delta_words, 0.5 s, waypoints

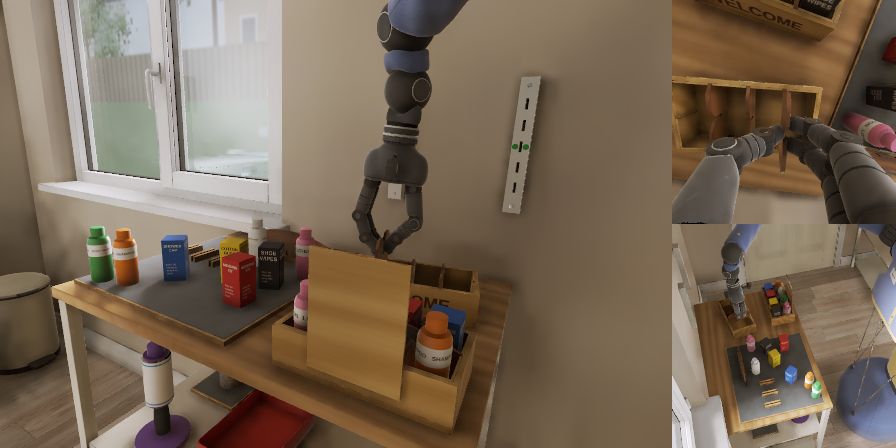R 95 190 654, -8 100 3, -95 -9 31, 0, tips 0 -10 176, 15 11 177, -15 10 178. Base. Camera 300, 1 24 97, 100 -4 0

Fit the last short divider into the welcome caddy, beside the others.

R down 5 away 1t500523487i500482492m500481491 B500500500
